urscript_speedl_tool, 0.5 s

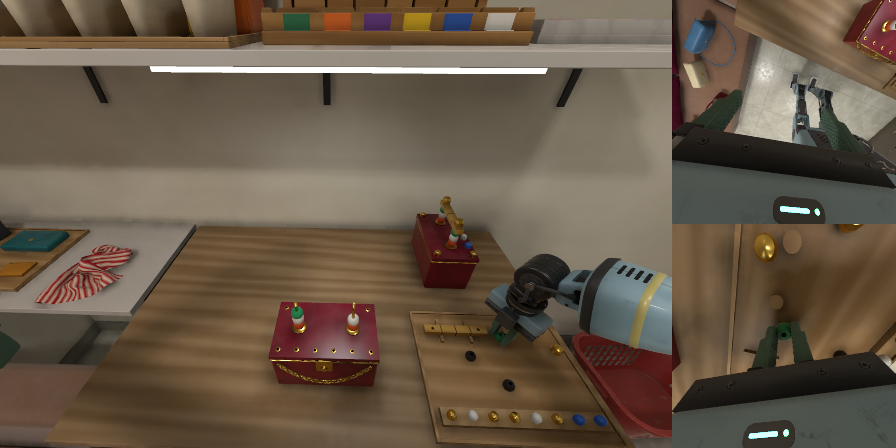R 393 596 345, 0 100 0, 48 0 -88, 20. L -326 204 98, 0 100 0, 99 0 12, 110. Base. Head -7 37. Camera 1409, 0 61 80, 100 0 0

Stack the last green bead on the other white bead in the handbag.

speedl(in_tool([-0.109, -0.046, -0.145, 0.00, 0.00, -0.40]), a=5) # right
rq_move(255) # right
speedl(in_tool([0.000, 0.000, 0.000, 0.00, 0.00, 0.00]), a=5) # left
rq_move(0) # left
set_base([0.000, 0.000, 0.000])
set_head([0.00, 0.00])
